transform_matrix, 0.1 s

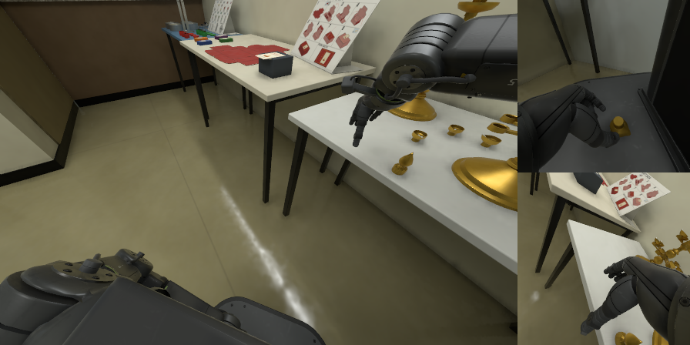R 555 -83 806, 0 0 -100, 100 0 0, 81, tips 13 -10 103, 18 89 104, 3 90 105, -11 90 102, -24 88 86. L 42 -12 292, -51 -16 -85, -31 95 0, 28, tips 13 -12 105, 13 -67 105, 5 -37 62, -8 -34 56, -18 -33 50. Base. Camera 129 26 1041, 66 22 -72, 32 -95 0
right matrix: 0.000 1.000 -0.002 0.555 1.000 0.000 -0.001 -0.083 -0.001 -0.002 -1.000 0.806; gripper: 0.081; thumb: 0.013 -0.010 0.103; index: 0.018 0.089 0.104; middle: 0.003 0.090 0.105; ring: -0.011 0.090 0.102; little: -0.024 0.088 0.086
left matrix: -0.806 -0.308 -0.505 0.042 -0.261 0.951 -0.164 -0.012 0.531 0.000 -0.847 0.292; gripper: 0.028; thumb: 0.013 -0.012 0.105; index: 0.013 -0.067 0.105; middle: 0.005 -0.037 0.062; ring: -0.008 -0.034 0.056; little: -0.018 -0.033 0.050
base: 0.000 0.000 0.000

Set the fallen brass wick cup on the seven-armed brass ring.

left matrix: -0.806 -0.308 -0.505 0.026 -0.262 0.951 -0.163 -0.018 0.530 0.001 -0.848 0.273; gripper: 0.027; ring: -0.009 -0.034 0.056
